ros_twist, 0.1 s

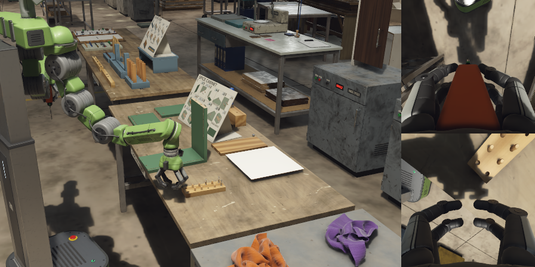R 307 -640 65, 0 0 -100, 44 -90 0, 18, tips 19 -17 130, 18 17 130, -18 17 130, -18 -17 131. L 261 551 147, 0 0 -100, -92 40 0, 35, tips 19 25 145, 18 -26 146, -18 -25 146, -18 26 146. Base. Camera -612 -1996 988, 57 72 -39, 79 -62 0

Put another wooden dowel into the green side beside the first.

right_twist: {linear: {x: -0.009, y: 0.005, z: 0.003}, angular: {x: 0.00, y: 0.00, z: 0.00}}
right_gripper: {position: 0.018}
right_thumb: {thumb_x: 0.000, thumb_y: 0.000, thumb_z: 0.000}
right_index: {index_x: 0.000, index_y: 0.000, index_z: 0.000}
right_middle: {middle_x: 0.000, middle_y: 0.000, middle_z: 0.000}
right_ring: {ring_x: 0.000, ring_y: 0.000, ring_z: 0.000}
left_twist: {linear: {x: -0.013, y: 0.004, z: 0.001}, angular: {x: 0.00, y: 0.00, z: 0.00}}
left_gripper: {position: 0.020}
left_thumb: {thumb_x: 0.003, thumb_y: 0.009, thumb_z: 0.005}
left_index: {index_x: -0.010, index_y: 0.000, index_z: 0.000}
left_middle: {middle_x: -0.010, middle_y: 0.000, middle_z: 0.005}
left_ring: {ring_x: -0.010, ring_y: 0.000, ring_z: 0.000}
cmd_vel: {linear: {x: 0.046, y: -0.012}, angular: {z: 0.00}}
